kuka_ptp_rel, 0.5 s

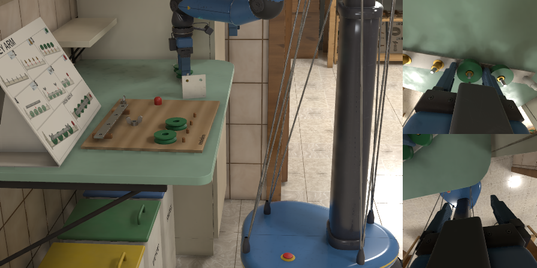R joints -11 -24 134 0 -110 14, 271 -177 130, 0 0 -100, -4 -100 0, 94. L joints -34 10 80 0 -91 48, 429 -18 22, 0 0 -100, 25 -97 0, 62. Torso joints 805. Base. Camera 176 1997 597, 9 -93 -36, -100 -9 -2

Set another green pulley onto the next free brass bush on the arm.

L: PTP_REL {A1 0.12, A2 -0.35, A3 3.92, A4 0.00, A5 -3.56, A6 -0.10}
L: GRIP(61.8)
